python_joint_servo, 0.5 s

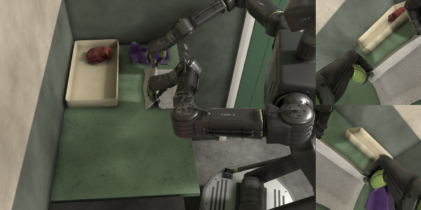R joints 91 58 -108 100 55 -30 42, 573 -246 917, 18 6 -98, 91 36 19, 0, tips 15 32 124, 21 47 125, 3 46 125, -12 46 122, -28 49 109. L joints 80 6 -96 93 32 -91 99, 524 -54 918, 20 3 -98, -97 -14 -20, 0, tips 15 -33 124, 21 -47 125, 5 -46 125, -12 -47 122, -28 -49 109. Torso joints 424. Base. Camera 292 931 1959, 15 -66 -74, -98 -22 0
right.servo_j([1.586, 1.015, -1.890, 1.740, 0.962, -0.531, 0.735])
right.gripper.move(0.000)
right.move_thumb(0.015, 0.032, 0.124)
right.move_index(0.021, 0.047, 0.125)
right.move_middle(0.003, 0.046, 0.125)
right.move_ring(-0.012, 0.046, 0.122)
right.move_little(-0.028, 0.049, 0.109)
left.servo_j([1.404, 0.103, -1.683, 1.629, 0.553, -1.581, 1.733])
left.gripper.move(0.000)
left.move_thumb(0.015, -0.033, 0.124)
left.move_index(0.021, -0.047, 0.125)
left.move_middle(0.005, -0.046, 0.125)
left.move_ring(-0.012, -0.047, 0.122)
left.move_little(-0.028, -0.049, 0.109)
torso.move(0.424)
base.move(0.000, 0.000, 0.000)

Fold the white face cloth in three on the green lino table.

right.servo_j([1.555, 1.113, -1.844, 1.861, 0.820, -0.531, 0.826])
right.move_thumb(0.020, 0.071, 0.105)
right.move_index(0.018, 0.026, 0.113)
right.move_middle(0.005, 0.037, 0.119)
right.move_ring(-0.012, 0.047, 0.122)
right.move_little(-0.028, 0.050, 0.109)
left.servo_j([1.410, 0.087, -1.695, 1.715, 0.502, -1.673, 1.794])
left.gripper.move(0.001)
left.move_thumb(0.020, -0.071, 0.105)
left.move_index(0.019, -0.027, 0.114)
left.move_middle(0.005, -0.037, 0.119)
left.move_little(-0.028, -0.048, 0.109)
